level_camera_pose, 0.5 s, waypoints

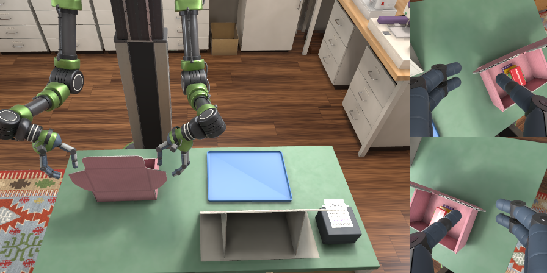R -478 906 671, 40 84 -36, -86 21 -47, 48, tips 0 -33 145, 12 32 146, -12 32 146. L -120 906 686, -40 85 -34, -87 -23 44, 48, tips 0 33 145, 12 -32 146, -12 -32 146. Base. Camera 1971, 1 74 68, 100 -1 0
R381726418540584464414521453048t500500500i500500500m500500500 L470726422460585466413477544048t500500500i500500500m500500500 B500500500

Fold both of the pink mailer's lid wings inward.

R392733416542587474419523446048 L458733419459588477418476552048i500499500
